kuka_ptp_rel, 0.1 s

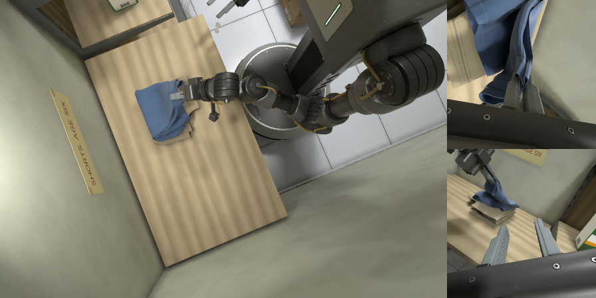R joints -46 4 9 118 -26 18 146, 290 -219 158, 93 36 -3, 31 -76 57, 40. L joints 7 2 -41 106 19 -57 -77, 529 1 155, 74 -32 -59, 63 -1 78, 7. Torso joints 890. Base. Camera 485 290 1226, -3 -6 -100, -92 40 0

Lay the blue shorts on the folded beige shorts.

L: PTP_REL {A1 -0.54, A2 0.18, A3 -0.39, A4 -0.17, A5 0.45, A6 0.75, A7 -0.14}
L: GRIP(7.8)
